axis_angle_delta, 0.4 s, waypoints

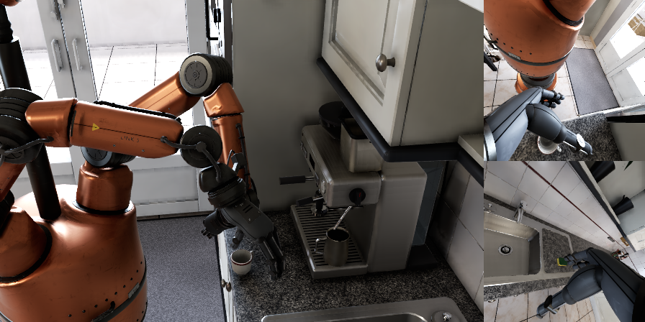R 586 39 408, 0 0 -100, 100 0 0, 81, tips 13 -10 103, 18 89 104, 3 90 105, -11 90 102. L 276 305 180, -35 80 -49, 53 60 60, 81, tips 13 10 103, 18 -89 104, 3 -89 105, -11 -90 102. Camera 961 -482 1000, -52 67 -53, 79 61 -1

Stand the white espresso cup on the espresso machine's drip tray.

right position: 0.0 0.0 0.0
left position: 0.0 -1.7 -4.7; rotation: 0.15 0.48 -0.86 34.6
